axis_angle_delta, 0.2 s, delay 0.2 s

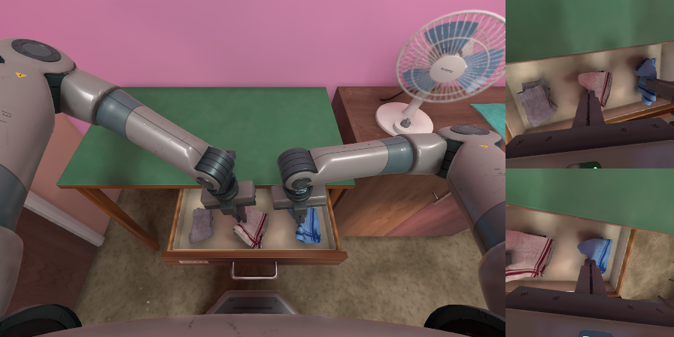R 401 -140 69, 0 -19 -98, 0 -98 19, 3. L 402 33 70, 0 -19 -98, 0 -98 19, 3. Base. Head 0 54. Camera 129 1 709, 58 0 -82, 0 -100 0

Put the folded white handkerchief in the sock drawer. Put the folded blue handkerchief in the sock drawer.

right position: 0.1 4.0 -3.5; rotation: -1.00 -0.05 -0.03 5.3
left position: 0.0 4.0 -3.5; rotation: -1.00 -0.05 -0.01 5.7; gripper: 0.5
base: 0.0 0.0 0.0
